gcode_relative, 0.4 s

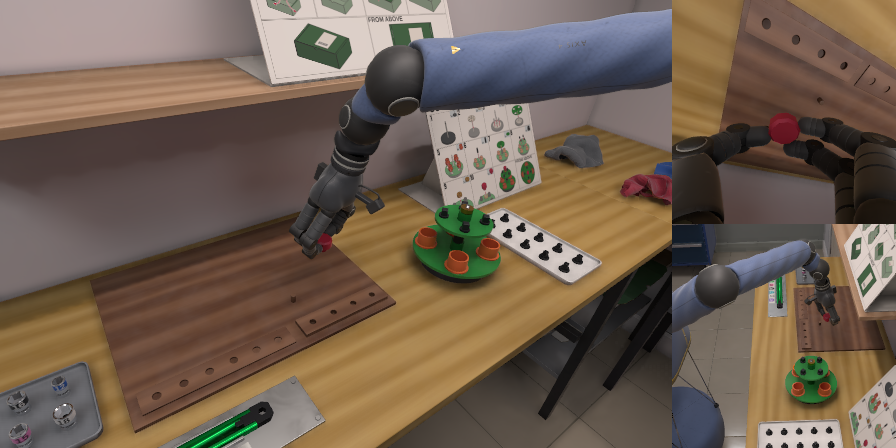R 828 23 102, 20 18 -96, -43 90 8, 21, tips 0 -26 158, 15 25 160, -15 10 160. Base. Camera 262 327 574, 71 -43 -55, -48 -87 6

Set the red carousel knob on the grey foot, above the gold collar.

G91 G1 X-15.1 Y-87.6 Z26.1 A0.0 B0.0 C0.0 S5.7
M100 (thumb) 0.0 1.1 -0.1
M100 (index) 0.0 -0.9 0.0
